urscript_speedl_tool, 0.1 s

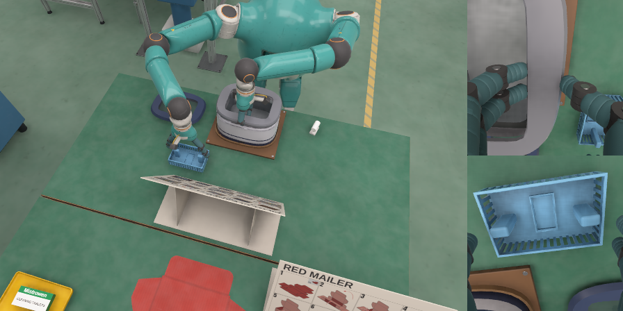R -166 1028 651, 0 100 1, -93 0 36, 126, tips 0 -75 145, 12 74 147, -12 74 147. L 42 942 729, 0 100 1, -29 1 -96, 28, tips 0 22 145, 12 -23 146, -12 -23 146. Base. Camera 1100, 0 86 52, 100 0 0

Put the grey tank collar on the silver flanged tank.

speedl(in_tool([0.000, 0.000, 0.000, 0.00, 0.00, 0.00]), a=5) # right
rq_move(0) # right
set_thumb([0.000, 0.000, 0.000]) # right
set_index([0.000, 0.000, 0.000]) # right
set_middle([0.000, 0.000, 0.000]) # right
speedl(in_tool([0.000, -0.007, 0.006, 0.00, 0.00, 0.00]), a=5) # left
rq_move(229) # left
set_thumb([0.000, 0.000, 0.000]) # left
set_index([0.000, 0.000, 0.000]) # left
set_middle([0.000, 0.000, 0.000]) # left
set_base([0.000, 0.000, 0.00])
